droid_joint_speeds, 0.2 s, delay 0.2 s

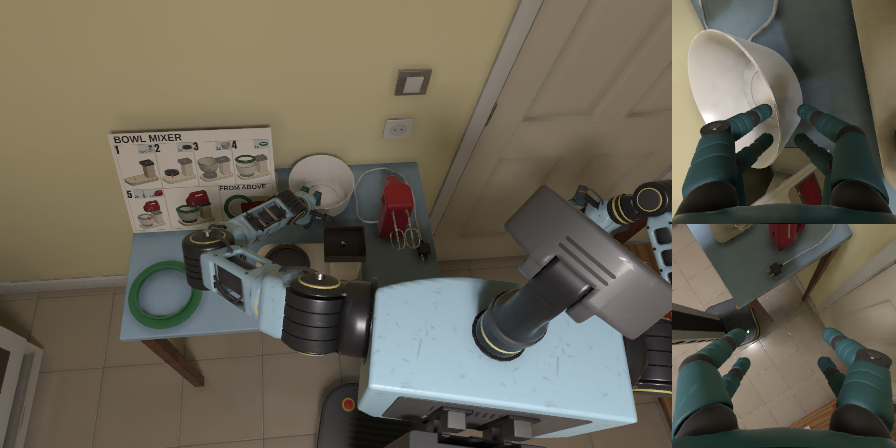R joints 8 51 -2 113 75 -93 44, 437 -282 314, 14 40 -91, 94 -34 0, 79, tips 18 -48 131, 19 48 131, -19 48 131, -19 -48 131. L joints 40 55 -78 79 49 -26 26, 540 319 96, 52 -14 -84, -81 22 -54, 25, tips 19 21 131, 19 -20 131, -19 -20 130, -19 20 130. Torso joints 943. Base. Camera -142 207 1244, 49 2 -87, 12 -99 4

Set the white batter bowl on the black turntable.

[0.00, 0.00, 0.00, 0.00, 0.00, 0.00, 0.00, 0.29, 0.000, 0.000, 0.000, 0.000, 0.000, 0.000, 0.000, 0.000, 0.000, 0.000, 0.000, 0.000, 0.00, 0.00, 0.00, 0.00, 0.00, 0.00, 0.00, 0.84, 0.000, -0.025, 0.001, 0.000, 0.040, 0.000, 0.000, 0.041, 0.001, 0.000, -0.041, 0.001, 0.000, 0.000, 0.000, 0.00]
